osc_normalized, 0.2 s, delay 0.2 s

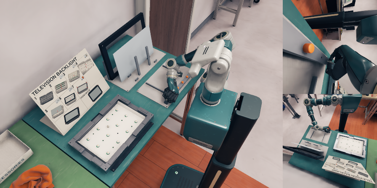R 298 -230 19, 33 64 -69, -85 52 9, 1, tips 17 34 106, 18 56 108, 7 44 68, -10 41 61, -22 40 55. Base. Camera 29 692 1205, 27 -59 -76, -91 -42 -1

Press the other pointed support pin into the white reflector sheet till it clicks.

[-0.007, -0.013, -0.010, 0.000, 0.000, 0.000, 1.00, 0.000, 0.000, 0.000, 0.000, 0.000, 0.000, 0.000, 0.000, 0.000, 0.000, 0.000, 0.000, 0.000, 0.000, 0.000, 0.000, 0.000, 0.000]
